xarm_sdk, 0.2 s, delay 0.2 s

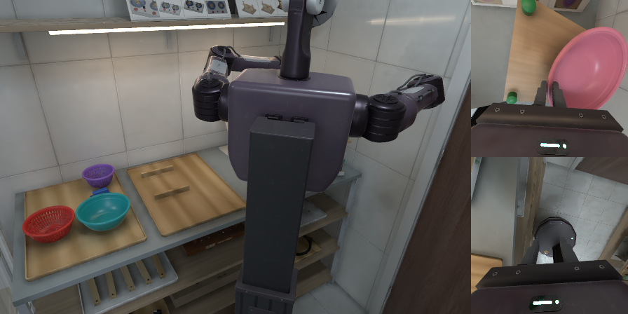R 339 -123 162, 0 -1 -100, -45 -89 0, 42. L 651 40 271, 21 -24 -95, 58 -75 32, 11. Base. Camera -739 -52 823, 85 21 -48, 25 -97 2
right.set_servo_cartesian([339.5, -123.4, 162.0, 179.8, -0.4, -26.7])
right.set_gripper_position(325)
left.set_servo_cartesian([650.8, 40.4, 270.9, 161.4, -0.7, 38.0])
left.set_gripper_position(87)
base.move(0.0, 0.0, 0.0)

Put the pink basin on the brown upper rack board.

right.set_servo_cartesian([339.4, -123.4, 162.0, 179.9, -0.3, -26.7])
left.set_servo_cartesian([651.8, 41.4, 268.7, 161.2, -0.8, 38.0])
left.set_gripper_position(0)
